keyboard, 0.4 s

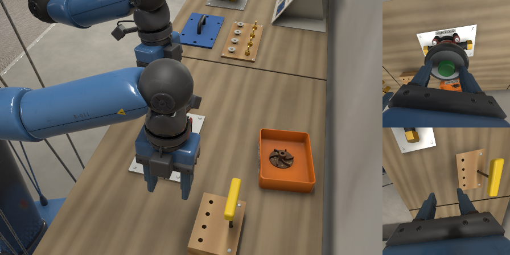R -30 554 424, 0 100 0, 97 1 -25, 52. L -47 540 677, 13 99 -9, 55 0 83, 66. Base. Camera 711, 1 70 72, 100 -2 0

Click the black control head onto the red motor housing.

L> r17
